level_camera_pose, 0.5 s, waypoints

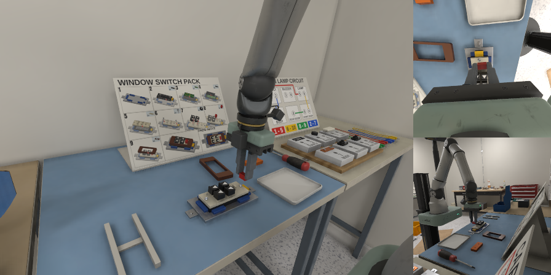R 113 270 472, 0 100 0, 59 0 -81, 21. Camera 346, 2 36 93, 100 -6 0
R528568368500600500559500419021

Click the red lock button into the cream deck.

R522569366500600500556500417000
